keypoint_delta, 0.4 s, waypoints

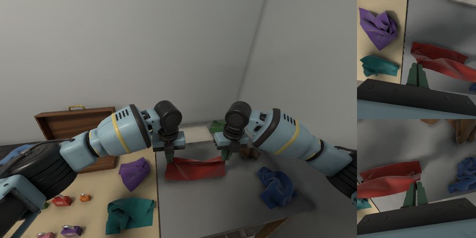R 192 438 363, 0 100 1, 99 0 12, 6. L -35 425 344, -1 100 2, 99 0 12, 2. Base. Head -7 34. Camera 1402, 0 57 82, 100 0 0

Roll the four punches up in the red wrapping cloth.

R496516541502499517493499515 L495517548502500516493500515
